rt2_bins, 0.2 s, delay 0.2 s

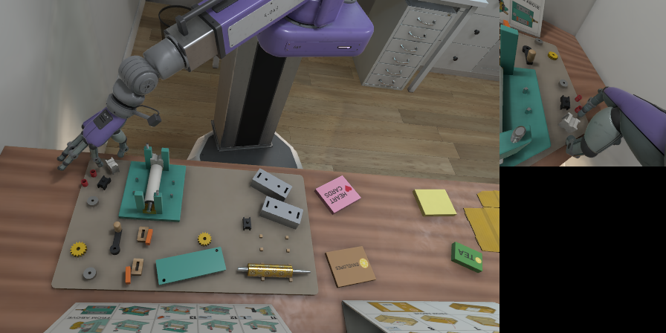R 345 -560 44, 0 0 -100, 44 -90 0, 78, tips 20 18 122, 21 71 123, 4 150 97, -18 141 93, -17 29 64. Base. Camera 885 -458 766, -52 28 -81, 23 96 18

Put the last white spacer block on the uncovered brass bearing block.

0 128 128 128 128 128 128 42 129 125 128 128 121 128 128 128 128 128 128 128 128 128 128 128 128 128
